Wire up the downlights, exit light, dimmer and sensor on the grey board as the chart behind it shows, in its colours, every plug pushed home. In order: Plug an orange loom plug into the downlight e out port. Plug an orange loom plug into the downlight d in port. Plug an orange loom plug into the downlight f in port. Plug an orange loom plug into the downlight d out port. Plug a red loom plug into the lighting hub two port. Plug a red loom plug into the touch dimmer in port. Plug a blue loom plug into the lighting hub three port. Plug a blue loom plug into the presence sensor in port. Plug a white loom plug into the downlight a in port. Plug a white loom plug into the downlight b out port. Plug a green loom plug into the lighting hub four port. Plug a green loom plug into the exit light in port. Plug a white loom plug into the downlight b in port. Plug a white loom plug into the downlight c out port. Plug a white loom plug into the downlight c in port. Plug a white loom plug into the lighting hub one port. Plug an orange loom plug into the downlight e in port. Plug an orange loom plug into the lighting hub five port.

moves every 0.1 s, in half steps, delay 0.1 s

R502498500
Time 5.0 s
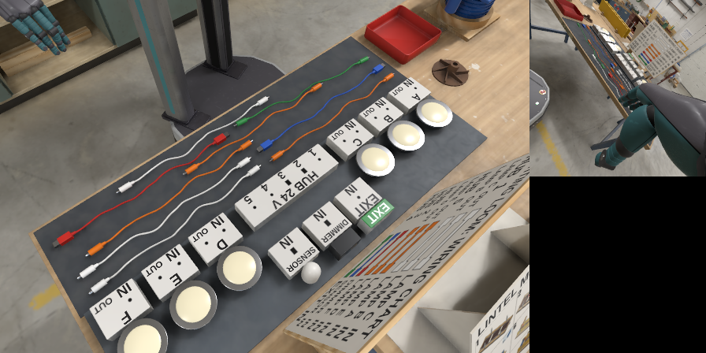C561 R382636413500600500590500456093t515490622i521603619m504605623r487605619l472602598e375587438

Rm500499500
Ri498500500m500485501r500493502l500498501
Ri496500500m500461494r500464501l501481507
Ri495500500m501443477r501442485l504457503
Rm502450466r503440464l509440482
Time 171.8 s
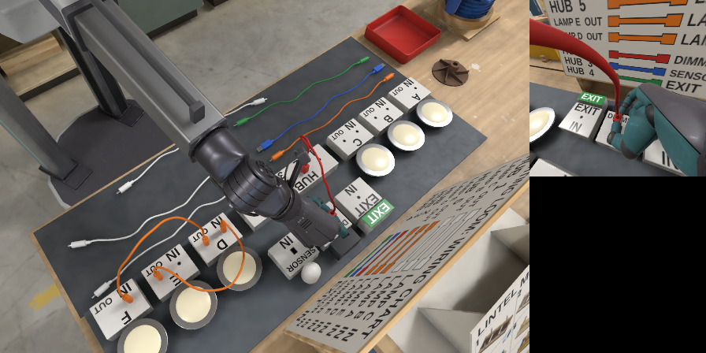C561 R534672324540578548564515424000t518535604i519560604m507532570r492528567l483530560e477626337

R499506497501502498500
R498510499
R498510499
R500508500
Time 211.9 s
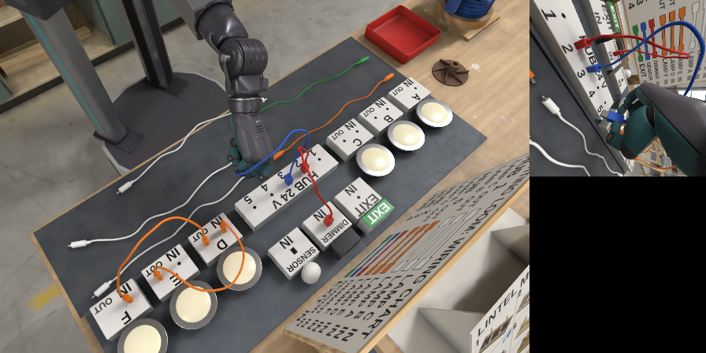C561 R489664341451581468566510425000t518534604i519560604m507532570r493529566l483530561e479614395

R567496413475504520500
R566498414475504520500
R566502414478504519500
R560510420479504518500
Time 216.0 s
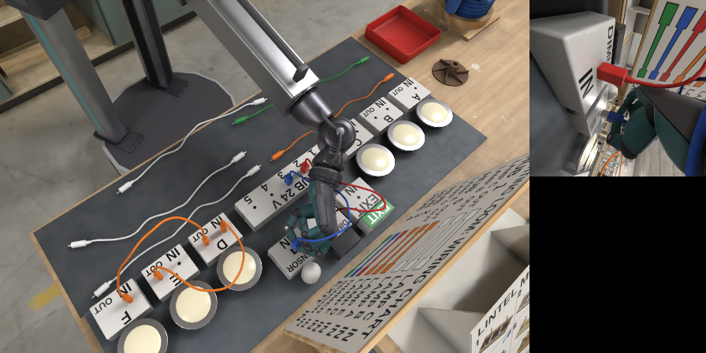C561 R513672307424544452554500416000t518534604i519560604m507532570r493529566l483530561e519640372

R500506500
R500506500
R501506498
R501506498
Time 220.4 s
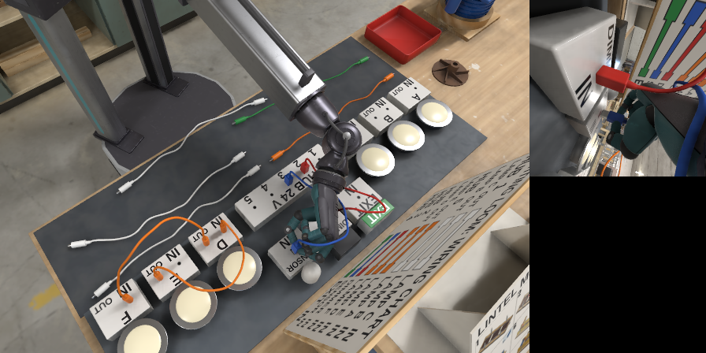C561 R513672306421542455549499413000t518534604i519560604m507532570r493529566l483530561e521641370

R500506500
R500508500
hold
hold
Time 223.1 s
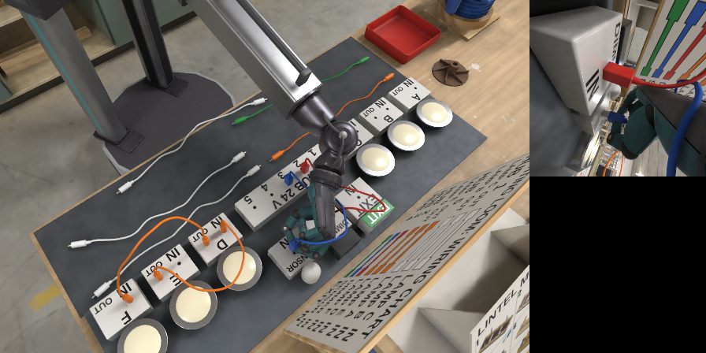C561 R512673307422542454550499413000t517535604i519560604m507532570r493529566l483530561e520642371

R500502500
R500496500
R501492498
R501490498
hold
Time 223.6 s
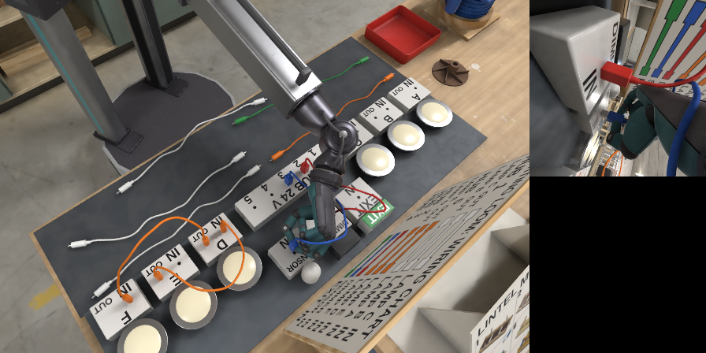C561 R512672307422542454550499413000t518534604i519560604m507532570r493529566l483530561e520641371

R500496500
hold
hold
hold
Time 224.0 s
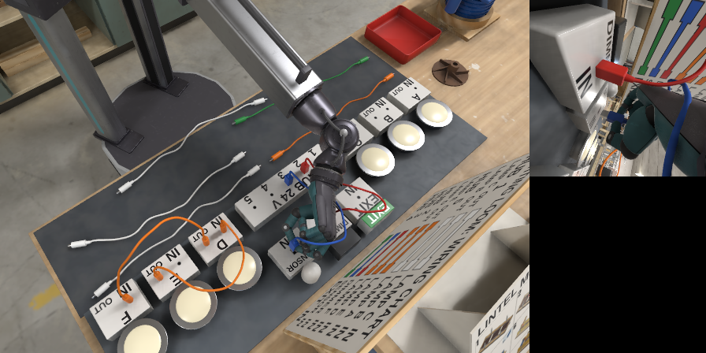C561 R512671307422542454550499413000t518534604i519560604m507532570r493529566l483530561e520640371

R503502502498502499500
R505502503
R505502503
R503502502
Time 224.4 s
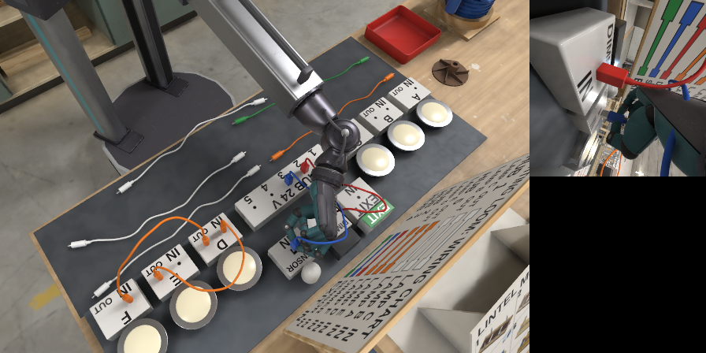C561 R513672307421542455549499413000t518534604i519560604m507532570r493529566l483530561e521641371

R502502501
R502504501
R502506501
R500508500
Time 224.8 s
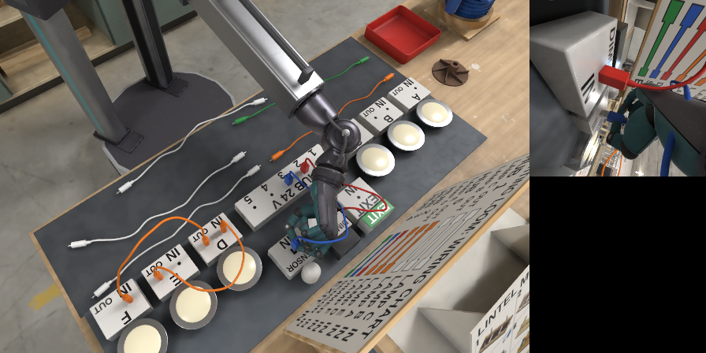C561 R513672308421542455549499413000t518534604i519560604m507532570r493529566l483530561e521641371

R500508500
R500508500
hold
hold
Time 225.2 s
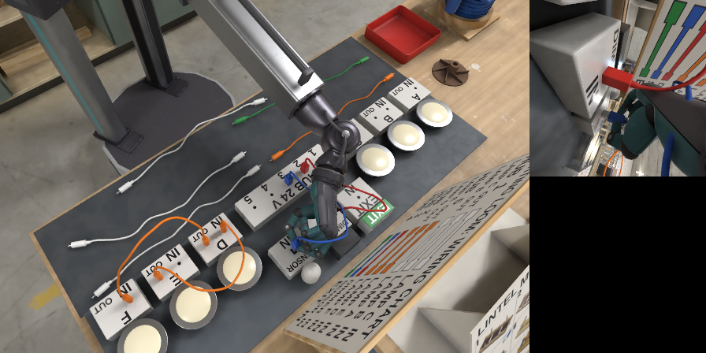C561 R513673308421542455549498413000t517535604i519560604m507532570r493529566l483530561e521642371

hold
R501502498
R501496498
R500492500
R500490500
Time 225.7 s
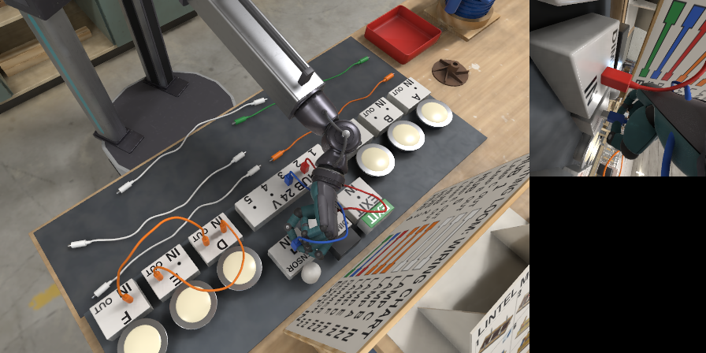C561 R513673308421542455549498413000t518535604i519560604m507532570r493529566l483530561e521642371

hold
hold
R500498500
hold
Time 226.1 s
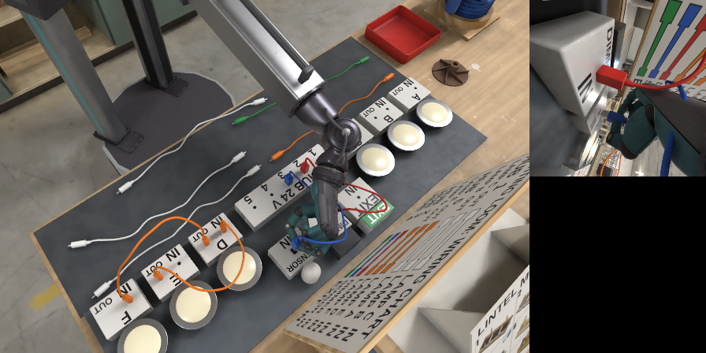C561 R513671308421542455549499413000t518534604i519560604m507532570r493529566l483530561e521641371

hold
hold
R497502493
R496502488
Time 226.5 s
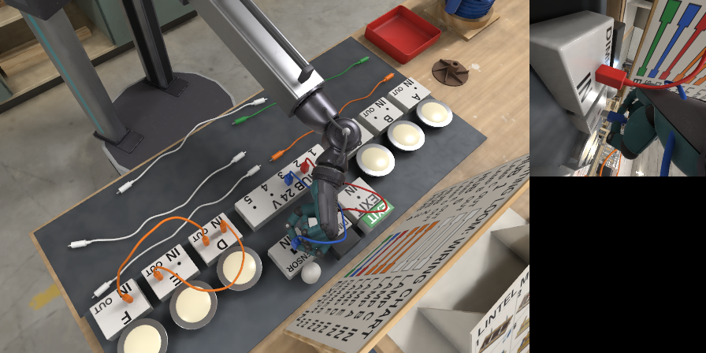C561 R513671308421542455549499413000t518534604i519560604m507532570r493529566l483530561e521640371

R496502488
R496502491500502500500
R499502494
R501504498
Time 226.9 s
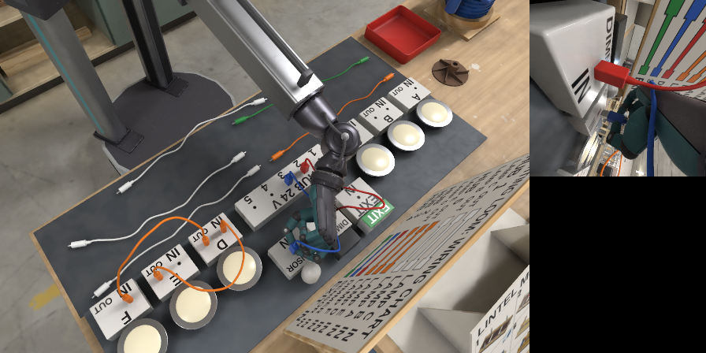C561 R512672305421542455549499413000t518534604i519560604m507532570r493529566l483530561e521641369

R500506500
R500508500
R500508500
R500508500
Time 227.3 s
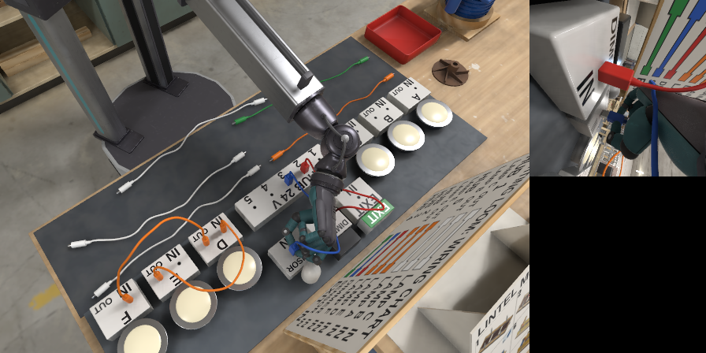C561 R512673305421542455549498413000t518535604i519560604m507532570r493529566l483530561e521642369

hold
hold
R501506498
hold
hold
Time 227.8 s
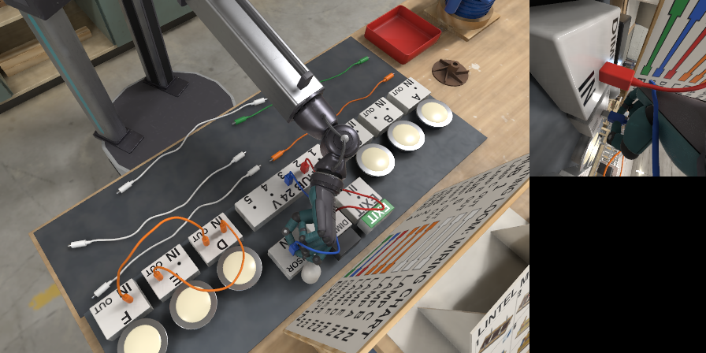C561 R512673305421542455549498413000t517535604i519560604m507532570r493529566l483530561e521642369

R500502500
R500496500
R501494498
R501490498
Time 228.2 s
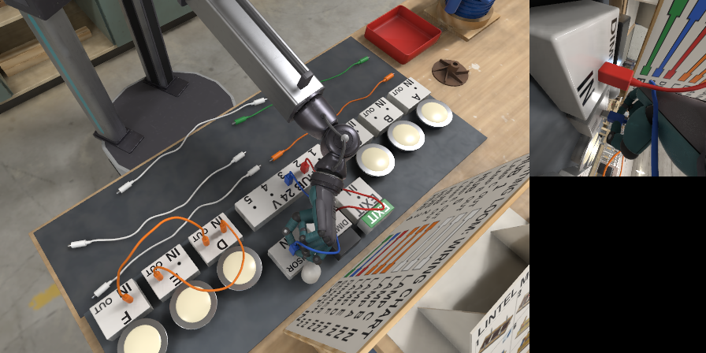C561 R512673305421542455549498413000t518534604i519560604m507532570r493529566l483530561e521642369

hold
R500496500
hold
hold
hold
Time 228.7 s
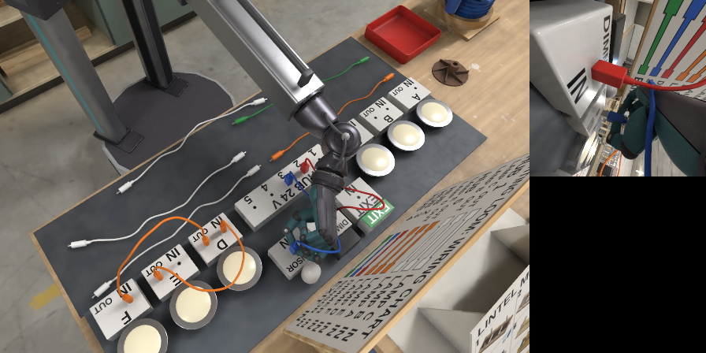C561 R512671305421542455549499413000t518534604i519560604m507532570r493529566l483530561e521640369

R499502502
R498502503502498501500
R498502503
R498500503
R499502502
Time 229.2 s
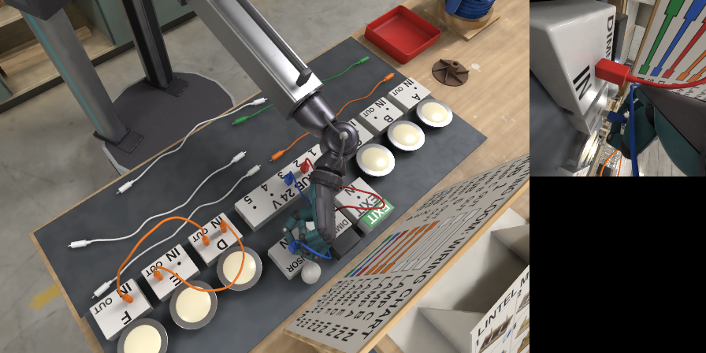C561 R512672306421542455549499413000t518534604i519560604m507532570r493529566l483530561e520641369

R500504500
R500506500
R500508500
R502508501
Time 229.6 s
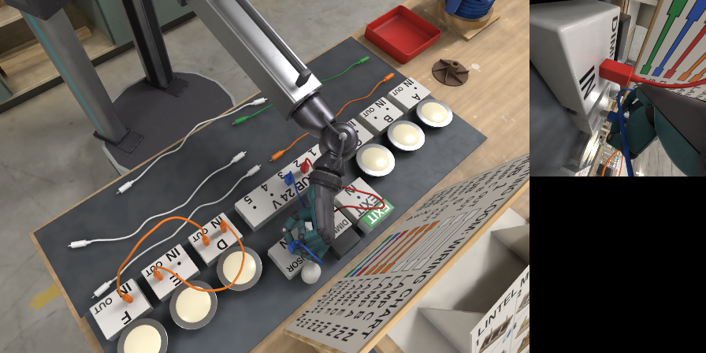C561 R512673306421542455549500413000t518534604i519560604m507532570r493529566l483530561e520641370

R503506499
R501506498
hold
hold
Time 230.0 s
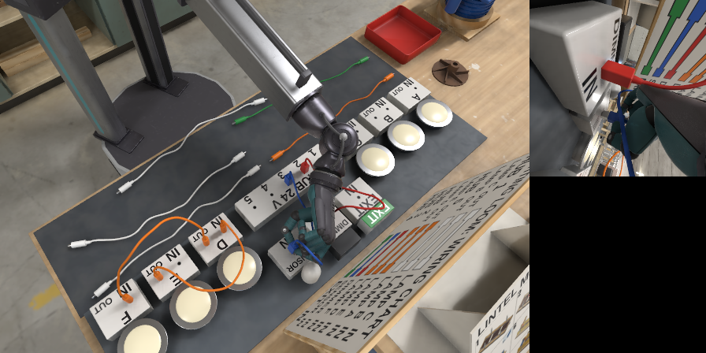C561 R512673306421542455549499413000t517535604i519560604m507532570r493529566l483530561e520642370

R500502500
R500496500
R501492498
R501490498
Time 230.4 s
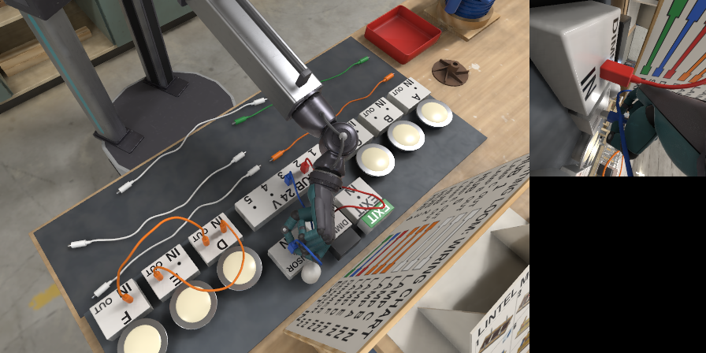C561 R512672306421542455549499413000t518534604i519560604m507532570r493529566l483530561e520641370

hold
R500496500
hold
R500500500
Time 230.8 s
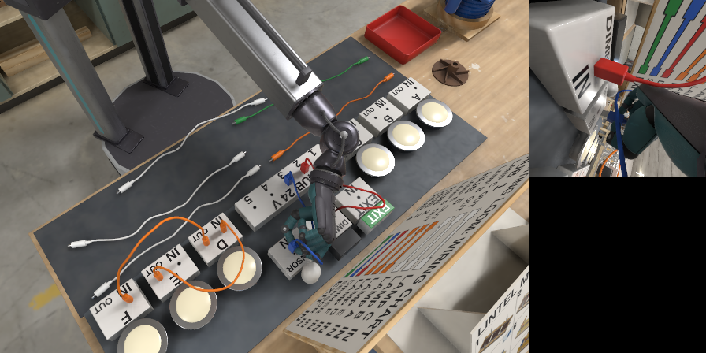C561 R512671306421542455549499413000t518534604i519560604m507532570r493529566l483530561e520640370

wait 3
R503500502501498498500
R510502504500498496500
R510502504
R508502503
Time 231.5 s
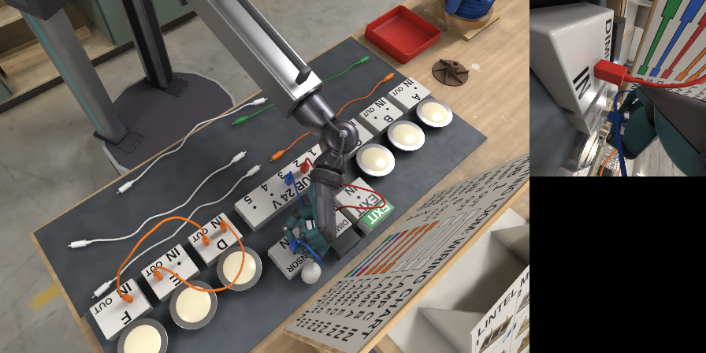C561 R513671306422543454550499413000t518534604i519560604m507532570r493529566l483530561e520640370

R503504502
R502506501
R500506500
R500506500
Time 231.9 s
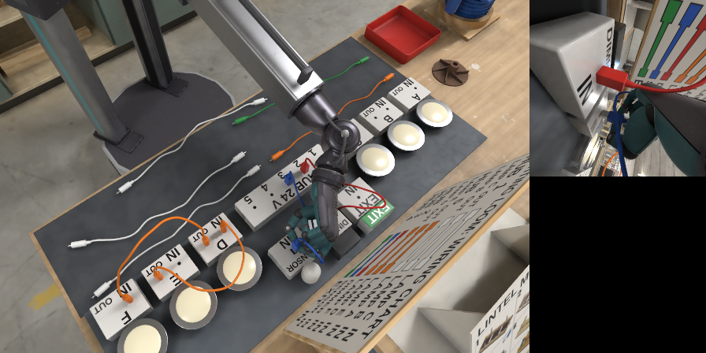C561 R513672307422544454550499413000t518534604i519560604m507532570r493529566l483530561e521641371

R500506500
R503506499
R503506499
hold
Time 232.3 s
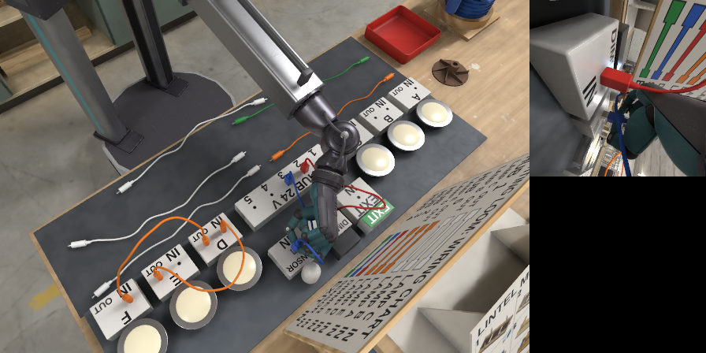C561 R513673307422544454550499413000t518535604i519560604m507532570r493529566l483530561e521642371

R500502500
hold
hold
Rt500501499i500496498m500501508r499501504l500501507
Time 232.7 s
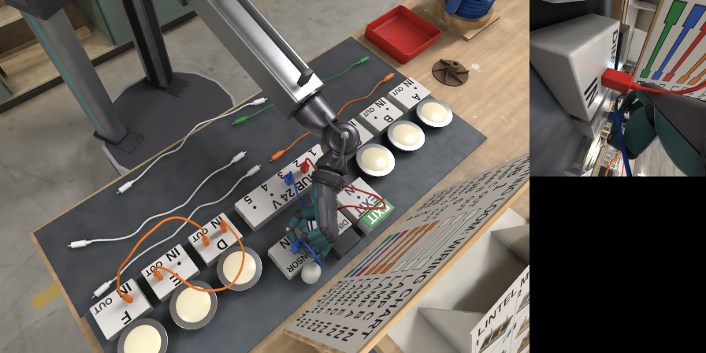C561 R514674307422544454550499413000t517535604i519560604m507532570r493529566l483530561e521642371

R498506499t500505498m500503515r499502511l500503509
R497512498t501510495i501491495m500502510r499501506l500502504
R497514498t502515491i503485491m500500501r500500498l502501498
R497514498500500500500t504518489i504483488m500499496r500499496
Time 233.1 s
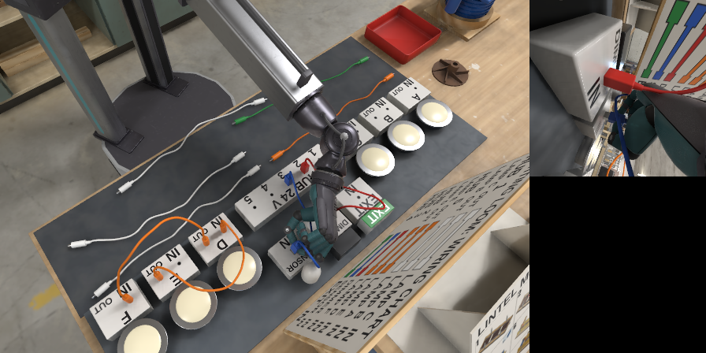C561 R513675307423544454550498414000t516535604i519561604m507534582r492530574l482531567e521642370

R497512498t504520487i504482487m500499496r500499496l502500496
R497512501m500499496r500499496l501500496
R498514499i504482488m500499496r500499496
R498516499m500499496r500499496l501500496
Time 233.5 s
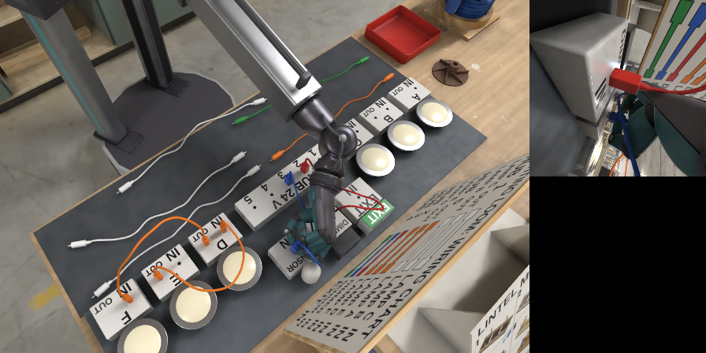C561 R513676307423544454550498414000t516535604i519560603m507533577r492529569l483531562e520644370

R498518499m500499496r499500496l501500497
hold
R498512499m500500497r499500497l501500498
hold
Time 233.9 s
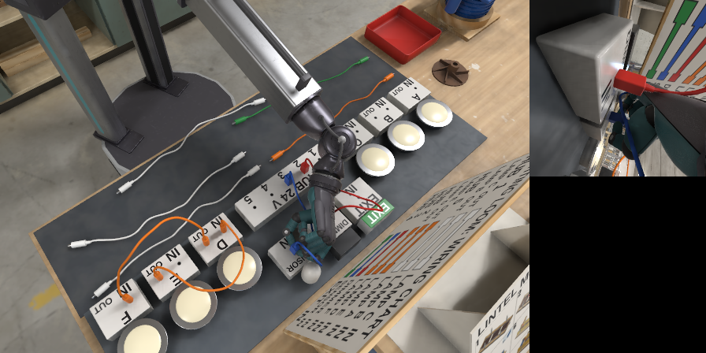C561 R513677307423544454550498414000t515535604i519560603m507532572r492528565l483531558e520645370

R498514499
hold
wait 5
R501504498t505519488i504483488r500501499l500500501
Rt504512495i502489494m500500503r500500503l500500505
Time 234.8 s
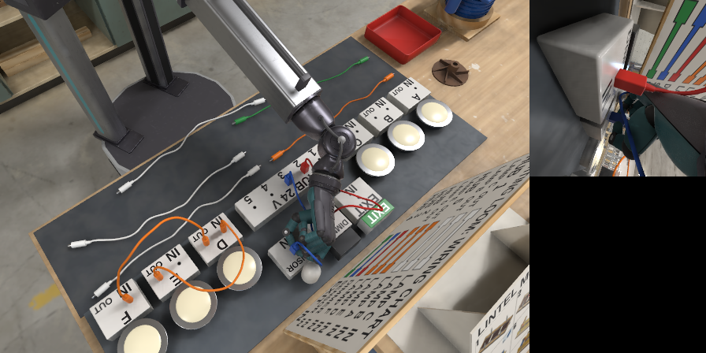C561 R513677307423544454550498414000t515536604i519560604m507532570r492528564l483531557e520645370

Rt502500498i500501499m500501506r500502509
R498506499t501493500i499508502m499503510r499501508l500501508
Rt502492500i499509502m499502508
Rt501491501i499508502r500501503l500501505
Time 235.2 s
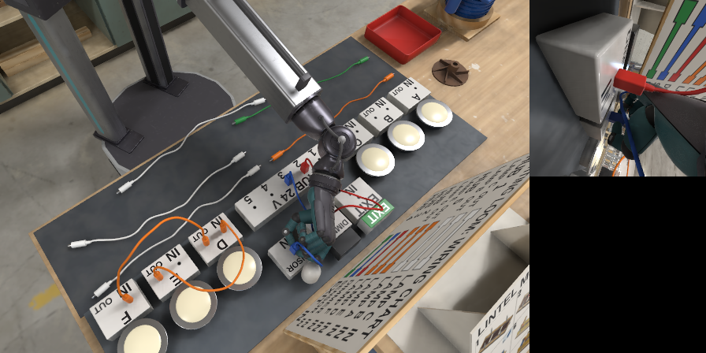C561 R513677307423544454550498414000t516533604i518563604m507533576r492529571l482531562e520645370

Rt500497500i499503500m500501503r500501503
Ri500499500m500501503r500501503
Ri500499500m500501503r500501503l500501502
R504494505t500502499i500498499m500501504l500501504
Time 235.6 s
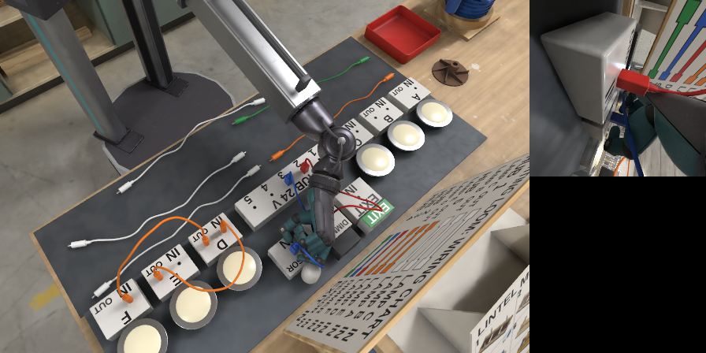C561 R513677306423544454550498414011t517526604i517569605m506535583r492531576l482532567e520645370

R513480517t500504499i500497499m500500501r500500498l501500501
R517464532t500503499m500499497r500499496l501499498
R515450550t500499501i500501501m500501502r500500501l500500502
R503448566l500501502
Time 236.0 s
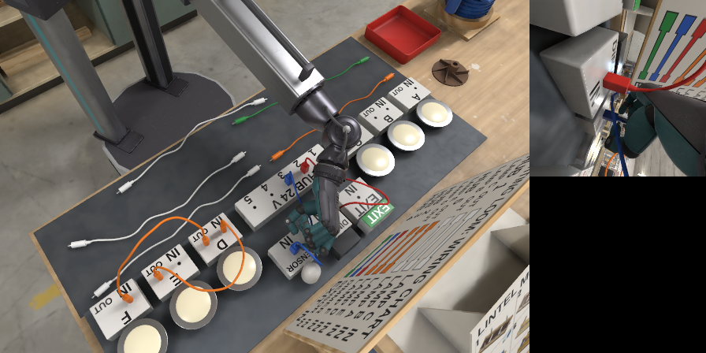C561 R515672311423544454550498414006t517529603i518566605m506535583r492531575l482531567e522641374

R472462574m500501503
R446478577m500501501l500501501
R433484579
R432486577
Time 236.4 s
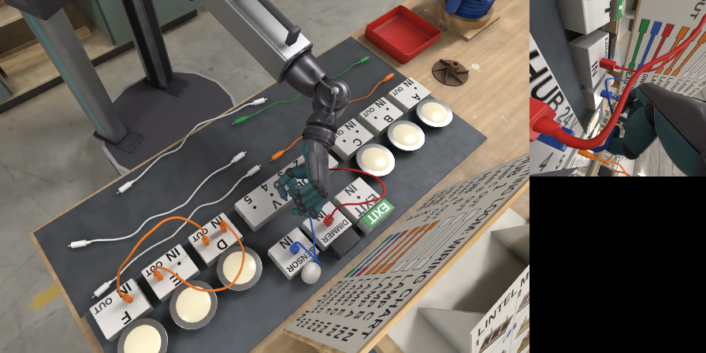C561 R508664328423544454551498414010t517527604i518569606m506536586r492531578l482532570e516633389

R432486577
R431486579
R432488577
R435488572
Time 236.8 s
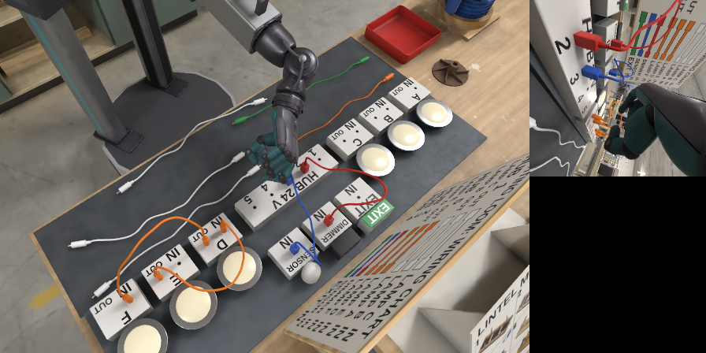C561 R493661345423544454551498414010t517527604i518569606m506536587r492531578l482533570e501630406

R445490564
R456492555
R470494543
R485496528
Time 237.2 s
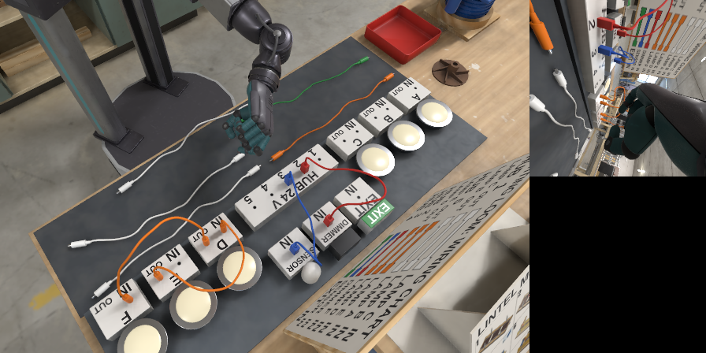C561 R482659358423544454551498414010t517527604i518569606m506536587r492531578l482533570e489627420

R494500513
hold
hold
hold
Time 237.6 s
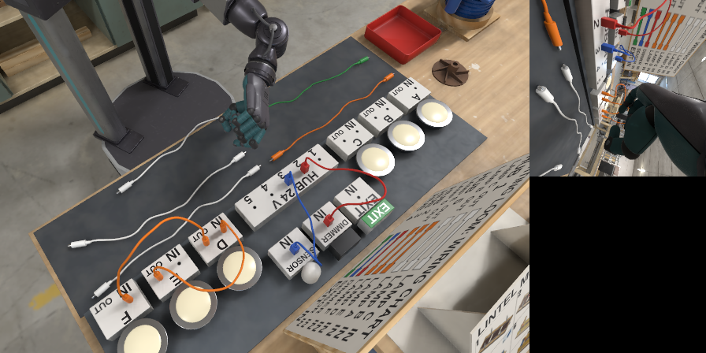C561 R481658361423544454550498414010t517527604i518569606m506536587r492531578l482533570e487626424

B500502500
B502508500
B505519500
B509531500
